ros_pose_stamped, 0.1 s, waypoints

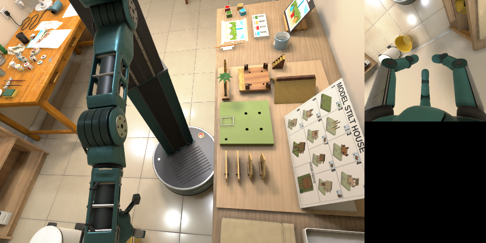R 528 -283 290, -2 -8 -100, 100 -5 -2, 34, tips 0 -25 152, 22 13 152, -22 13 152. Base. Camera 715 -32 975, -55 8 -83, 45 87 -20
pose: {position: {x: 0.5279, y: -0.2834, z: 0.2896}, orientation: {x: 0.724, y: 0.689, z: -0.035, w: 0.019}}
gripper: {position: 0.0342}
thumb: {thumb_x: 0.0000, thumb_y: -0.0254, thumb_z: 0.1521}
index: {index_x: 0.0220, index_y: 0.0127, index_z: 0.1520}
middle: {middle_x: -0.0220, middle_y: 0.0127, middle_z: 0.1520}
base: {forward: 0.0000, left: 0.0000, turn_left: 0.000}

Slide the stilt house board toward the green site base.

pose: {position: {x: 0.5248, y: -0.2734, z: 0.2483}, orientation: {x: 0.747, y: 0.652, z: -0.109, w: 0.073}}
gripper: {position: 0.0344}
index: {index_x: 0.0223, index_y: 0.0125, index_z: 0.1520}
middle: {middle_x: -0.0223, middle_y: 0.0125, middle_z: 0.1520}
base: {forward: 0.0010, left: 0.0000, turn_left: 0.001}
